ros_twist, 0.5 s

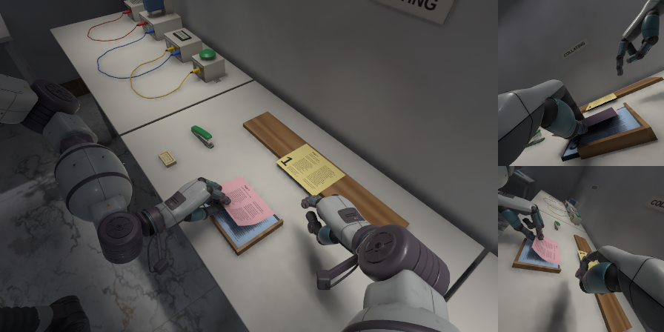R 679 -279 881, 9 15 -98, 49 85 18, 0, tips 44 96 117, 40 136 150, 8 50 80. L 570 -45 830, 68 -1 -74, -73 -16 -67, 0, tips 21 -49 154, 24 -68 156, 9 -55 83. Base. Camera 366 -424 1453, 41 53 -75, 79 -61 0

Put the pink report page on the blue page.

right_twist: {linear: {x: 0.000, y: 0.002, z: 0.001}, angular: {x: 0.00, y: 0.00, z: 0.00}}
right_gripper: {position: 0.000}
right_thumb: {thumb_x: 0.000, thumb_y: 0.000, thumb_z: 0.000}
right_index: {index_x: 0.000, index_y: 0.000, index_z: 0.000}
right_middle: {middle_x: 0.000, middle_y: 0.000, middle_z: 0.000}
left_twist: {linear: {x: 0.000, y: 0.000, z: -0.002}, angular: {x: 0.00, y: 0.01, z: 0.00}}
left_gripper: {position: 0.000}
left_thumb: {thumb_x: 0.000, thumb_y: 0.000, thumb_z: 0.000}
left_index: {index_x: 0.000, index_y: 0.000, index_z: 0.000}
left_middle: {middle_x: 0.000, middle_y: 0.000, middle_z: 0.000}
cmd_vel: {linear: {x: 0.000, y: 0.000}, angular: {z: 0.000}}
